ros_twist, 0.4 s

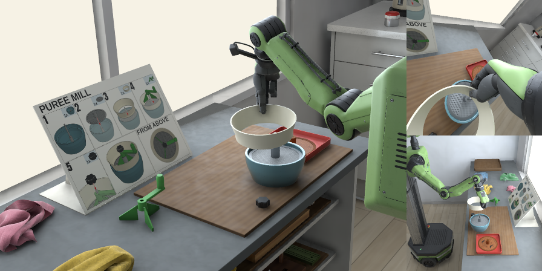R 613 -402 208, -13 18 -97, 53 -82 -22, 0, tips 14 39 124, 22 49 125, 7 50 124, -10 42 56. Base. Camera -189 808 764, 59 -70 -40, -78 -62 -5

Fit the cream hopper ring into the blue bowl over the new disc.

twist: {linear: {x: -0.009, y: -0.191, z: -0.011}, angular: {x: 0.01, y: -0.01, z: -0.53}}
gripper: {position: 0.000}
thumb: {thumb_x: 0.000, thumb_y: 0.000, thumb_z: 0.000}
index: {index_x: 0.000, index_y: 0.000, index_z: 0.000}
middle: {middle_x: 0.000, middle_y: 0.000, middle_z: 0.000}
ring: {ring_x: 0.000, ring_y: 0.000, ring_z: 0.000}
cmd_vel: {linear: {x: 0.000, y: 0.000}, angular: {z: 0.000}}
